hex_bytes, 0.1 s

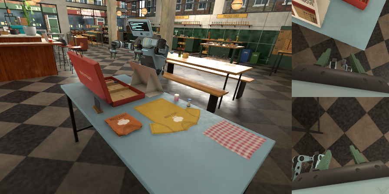R -489 435 2360, -13 98 -18, -82 0 57, 59. L -99 363 1919, -21 95 -24, -75 0 66, 59. Base. Camera 588, 2 41 91, 100 -4 0

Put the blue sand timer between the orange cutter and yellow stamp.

80080080080080080076080080080080080080075B80388C7B0
